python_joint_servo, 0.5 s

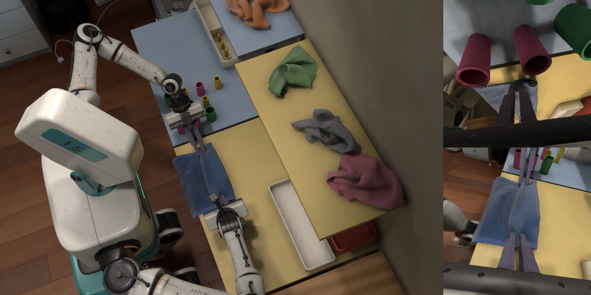R joints 93 39 -125 121 72 -20 -5, 352 1 22, 5 66 -75, 100 0 8, 10. L joints 91 78 -121 119 -64 39 -74, 350 203 24, 7 -64 -76, 100 1 8, 10. Torso joints 302. Base. Camera 267 -600 1515, 9 46 -88, 93 -35 -9
right.servo_j([1.618, 0.688, -2.178, 2.120, 1.262, -0.347, -0.094])
right.gripper.move(0.010)
left.servo_j([1.585, 1.367, -2.109, 2.078, -1.120, 0.677, -1.289])
left.gripper.move(0.010)
torso.move(0.302)
base.move(0.000, 0.000, 0.000)

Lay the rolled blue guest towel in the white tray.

right.servo_j([1.632, 0.687, -2.179, 2.123, 1.281, -0.358, -0.100])
right.gripper.move(0.005)
left.servo_j([1.592, 1.366, -2.104, 2.079, -1.126, 0.688, -1.273])
left.gripper.move(0.005)
